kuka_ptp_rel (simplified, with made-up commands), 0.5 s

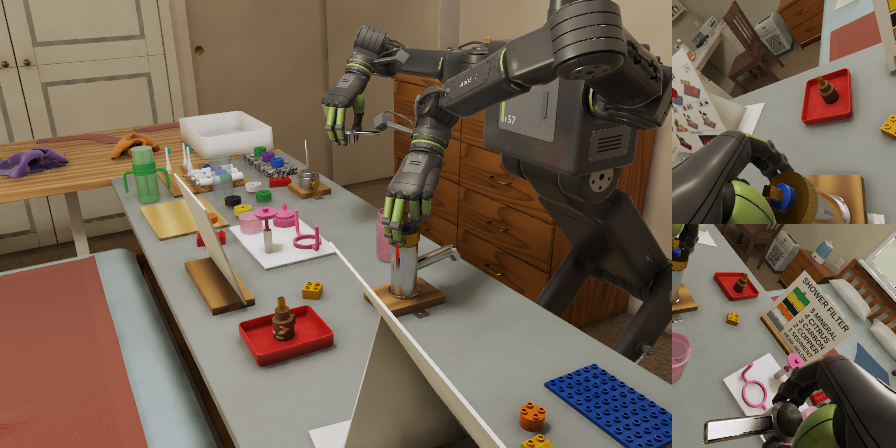R joints 92 75 -73 133 -99 72 -144, 394 -235 222, 1 0 -100, 92 40 1, 30, tips 15 23 124, 24 68 125, 6 68 125, -10 43 56, -22 42 50. L joints 116 24 -120 116 71 -83 125, 463 117 137, 0 0 -100, -84 -55 0, 45, tips 15 -16 124, 24 -76 125, 6 -76 125, -10 -40 58, -21 -40 52. Torso joints 378. Base. Camera 976 949 546, -39 -84 -37, -90 43 -4

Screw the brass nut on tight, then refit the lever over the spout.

R: PTP_REL {A1 -0.03, A2 0.25, A3 0.01, A4 0.14, A5 0.04, A6 -0.13, A7 -0.08}
R: GRIP(14.9)
L: PTP_REL {A1 3.05, A2 16.59, A3 -5.73, A4 3.63, A5 -5.26, A6 36.31, A7 -55.72}
L: GRIP(30.6)
L: SET_ring({ring_x -0.9, ring_y -0.7, ring_z -0.7})
